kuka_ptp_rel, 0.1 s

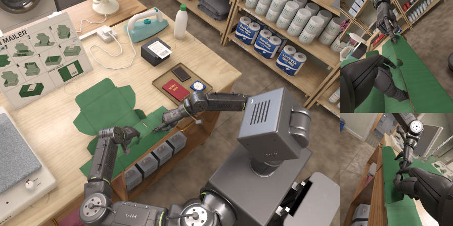R joints 20 49 -42 115 65 -44 -19, 441 -109 891, 11 22 -97, 50 83 25, 0, tips 28 66 80, 26 97 100, 5 34 54, -8 32 49, -18 32 46. L joints 61 31 -80 83 91 -52 -44, 509 38 873, 0 0 -100, -8 100 0, 49, tips 13 3 104, 13 -81 105, 5 -37 63, -8 -33 55, -18 -33 50. Torso joints 777. Base. Camera 80 405 1945, 32 -46 -83, -74 -66 9

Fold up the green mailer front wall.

R: PTP_REL {A1 -0.97, A2 2.48, A3 0.22, A4 2.45, A5 1.16, A6 -0.28, A7 -0.44}
R: SET_index({index_x -0.6, index_y -2.2, index_z 1.2})
L: GRIP(34.0)
L: SET_index({index_x 0.4, index_y 0.5, index_z 1.0})
